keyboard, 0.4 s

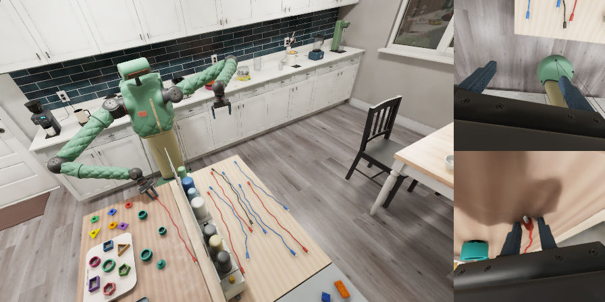R -629 1105 930, 47 82 -34, 58 0 81, 29. L -110 721 1325, 0 100 0, -95 0 -32, 110. Base. Camera 1120, -7 62 78, 99 10 0

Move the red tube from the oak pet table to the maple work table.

R> f3 w1 x29 L> w1
